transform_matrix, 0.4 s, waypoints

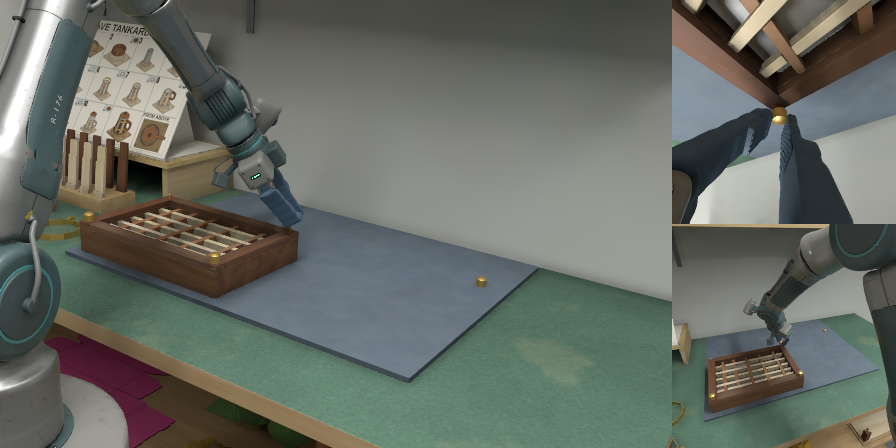R 648 39 98, 49 -30 -82, 76 61 23, 16. Base. Camera -371 -695 506, 80 51 -32, 55 -83 6
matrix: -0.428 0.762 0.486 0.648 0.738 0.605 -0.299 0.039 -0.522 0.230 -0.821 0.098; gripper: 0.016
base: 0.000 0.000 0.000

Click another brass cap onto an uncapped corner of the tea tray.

matrix: -0.426 0.761 0.490 0.648 0.736 0.606 -0.302 0.037 -0.526 0.232 -0.818 0.097; gripper: 0.000
